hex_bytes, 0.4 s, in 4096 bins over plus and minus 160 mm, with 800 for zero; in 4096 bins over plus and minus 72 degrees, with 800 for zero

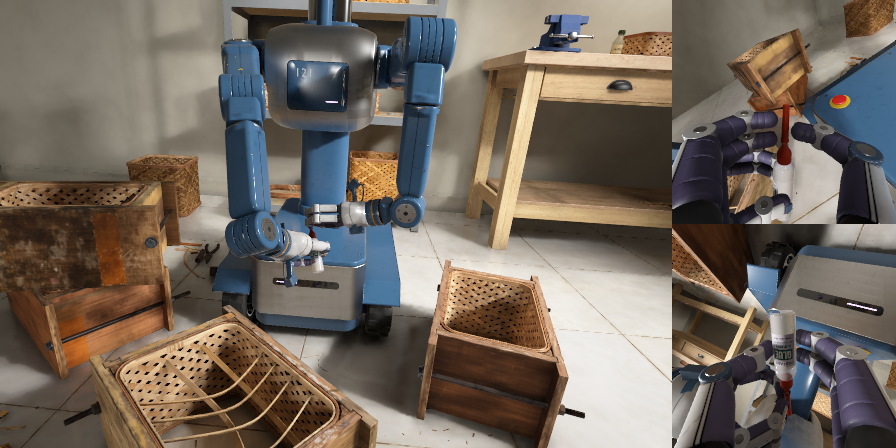R -30 364 813, 45 48 75, -87 42 25, 18, tips 0 -17 144, 12 18 146, -12 18 147. L -48 301 863, -91 28 30, 40 47 79, 13, tips 0 16 130, 12 -14 130, -12 -14 131. Camera 700, 2 33 94, 100 -5 0

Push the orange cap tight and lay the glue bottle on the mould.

800800800800800800F8D8008008008008008008008008008417F881B8027817F9E48800800800800800800800800800
